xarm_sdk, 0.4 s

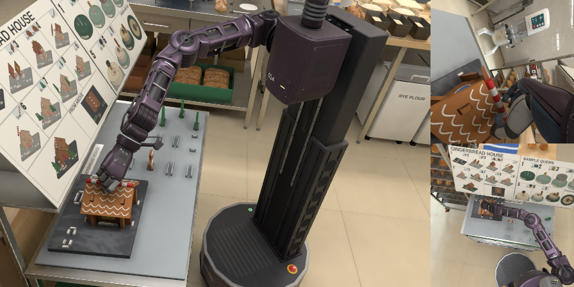R 673 68 136, 44 -24 -86, 48 88 0, 16, tips 14 19 91, 14 57 92, 5 37 59, -9 34 52, -18 34 46. Base. Camera 789 755 855, -41 -66 -63, -89 45 11
arm.set_servo_cartesian([673.3, 68.1, 136.3, -179.9, 30.4, 151.4])
arm.set_gripper_position(164)
arm.move_thumb(13.9, 18.8, 91.1)
arm.move_index(14.3, 57.2, 91.5)
arm.move_middle(5.4, 36.6, 59.0)
arm.move_ring(-8.7, 34.1, 51.6)
arm.move_little(-18.3, 33.9, 46.1)
base.move(0.0, 0.0, 0.0)

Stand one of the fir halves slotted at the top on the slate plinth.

arm.set_servo_cartesian([659.0, 71.0, 166.8, -180.5, 30.3, 149.6])
arm.set_gripper_position(173)
arm.move_thumb(14.4, 18.5, 90.6)
arm.move_index(14.3, 59.3, 91.5)
arm.move_middle(5.4, 36.6, 62.0)
arm.move_ring(-8.7, 34.1, 53.6)
arm.move_little(-17.3, 32.9, 49.1)
base.move(0.1, 0.1, 0.0)
